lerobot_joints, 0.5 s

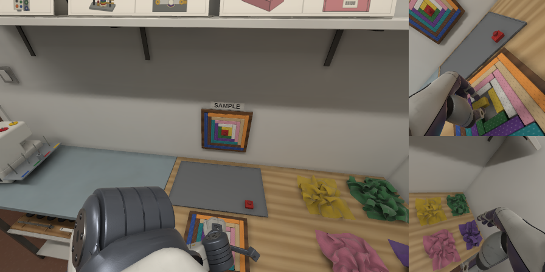R joints 105 10 -74 81 -113 97 -114, 595 35 522, 0 0 -100, 100 0 0, 96, tips 15 -12 123, 21 106 124, 4 106 125, -13 107 122, -28 104 102. L joints -31 16 -9 131 -30 -87 64, 290 315 49, -6 11 -99, -63 -77 -5, 5, tips 15 -33 124, 16 -61 125, 7 -45 63, -10 -43 56, -22 -42 51. Torso joints 790. Base. Camera 96 75 738, 42 70 -58, 86 -52 0
{"right_j1.pos": 105.0, "right_j2.pos": 9.9, "right_j3.pos": -74.2, "right_j4.pos": 80.9, "right_j5.pos": -113.4, "right_j6.pos": 97.5, "right_j7.pos": -113.6, "right_grip.pos": 100, "right_thumb_x.pos": 14.9, "right_thumb_y.pos": -12.0, "right_thumb_z.pos": 123.1, "right_index_x.pos": 21.1, "right_index_y.pos": 105.6, "right_index_z.pos": 124.2, "right_middle_x.pos": 3.9, "right_middle_y.pos": 106.3, "right_middle_z.pos": 125.3, "right_ring_x.pos": -12.5, "right_ring_y.pos": 106.7, "right_ring_z.pos": 121.6, "right_little_x.pos": -28.2, "right_little_y.pos": 104.4, "right_little_z.pos": 102.2, "left_j1.pos": -31.0, "left_j2.pos": 15.9, "left_j3.pos": -9.2, "left_j4.pos": 130.6, "left_j5.pos": -30.2, "left_j6.pos": -86.7, "left_j7.pos": 64.5, "left_grip.pos": 5, "left_thumb_x.pos": 15.1, "left_thumb_y.pos": -33.5, "left_thumb_z.pos": 123.8, "left_index_x.pos": 15.5, "left_index_y.pos": -61.2, "left_index_z.pos": 124.9, "left_middle_x.pos": 6.6, "left_middle_y.pos": -45.0, "left_middle_z.pos": 62.5, "left_ring_x.pos": -10.5, "left_ring_y.pos": -43.5, "left_ring_z.pos": 56.2, "left_little_x.pos": -22.0, "left_little_y.pos": -42.0, "left_little_z.pos": 50.6, "t1.pos": 790.4, "forward.pos": 0.0, "left.pos": 0.0, "turn_left.pos": 0.0}

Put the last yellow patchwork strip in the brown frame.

{"right_j1.pos": 105.0, "right_j2.pos": 9.9, "right_j3.pos": -74.2, "right_j4.pos": 80.9, "right_j5.pos": -113.5, "right_j6.pos": 97.4, "right_j7.pos": -113.6, "right_grip.pos": 100, "right_thumb_x.pos": 14.9, "right_thumb_y.pos": -12.0, "right_thumb_z.pos": 123.1, "right_index_x.pos": 21.1, "right_index_y.pos": 105.6, "right_index_z.pos": 124.2, "right_middle_x.pos": 3.9, "right_middle_y.pos": 106.3, "right_middle_z.pos": 125.3, "right_ring_x.pos": -12.6, "right_ring_y.pos": 106.7, "right_ring_z.pos": 121.6, "right_little_x.pos": -28.2, "right_little_y.pos": 104.3, "right_little_z.pos": 102.2, "left_j1.pos": -31.0, "left_j2.pos": 15.5, "left_j3.pos": -9.2, "left_j4.pos": 129.3, "left_j5.pos": -30.4, "left_j6.pos": -85.5, "left_j7.pos": 65.7, "left_grip.pos": 0, "left_thumb_x.pos": 16.1, "left_thumb_y.pos": -44.2, "left_thumb_z.pos": 120.5, "left_index_x.pos": 17.2, "left_index_y.pos": -50.3, "left_index_z.pos": 121.6, "left_middle_x.pos": 6.6, "left_middle_y.pos": -45.0, "left_middle_z.pos": 62.4, "left_ring_x.pos": -10.7, "left_ring_y.pos": -43.7, "left_ring_z.pos": 56.1, "left_little_x.pos": -21.6, "left_little_y.pos": -42.1, "left_little_z.pos": 50.5, "t1.pos": 790.7, "forward.pos": 0.0, "left.pos": 0.0, "turn_left.pos": 0.0}
